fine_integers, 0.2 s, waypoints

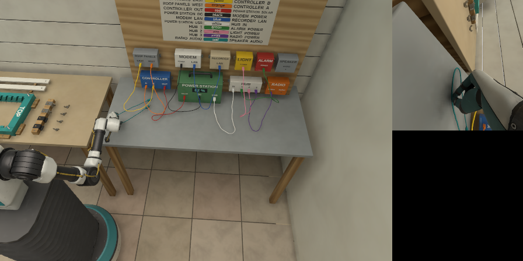R 583 -320 835, 55 -32 -77, 51 86 0, 0, tips 13 38 123, 17 47 124, 6 45 64, -10 42 57, -21 41 52. Base. Camera -465 -836 2168, 60 2 -80, 4 -100 1
58324,-31982,83479,6500,23714,-2305,0,1289,3811,12280,1738,4656,12404,643,4512,6415,-1008,4247,5701,-2141,4141,5198,0,0,0

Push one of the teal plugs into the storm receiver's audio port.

55827,-31638,83494,6494,23735,-2304,0,1687,5126,11810,2025,3340,11782,643,4469,6282,-981,4258,5672,-2136,4123,5134,-2,-1,-1
